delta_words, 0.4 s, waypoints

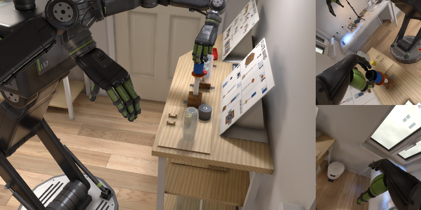R -89 420 579, 0 100 0, 91 0 -42, 96, tips 15 -12 123, 21 106 124, 4 106 125, -13 107 122, -28 104 102. L 192 589 1154, -1 100 0, 46 0 89, 37, tips 15 -21 125, 23 -73 125, 6 -73 125, -10 -41 66, -22 -39 60. Base. Camera 1623, 2 59 81, 100 -3 0

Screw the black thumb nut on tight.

R left 1 up 1 away 1 tipaway 0 L left 2 up 3 ccw 48 tipright 1 close 1t500500500i500500500m500499500r500500500l500500500 B500500500
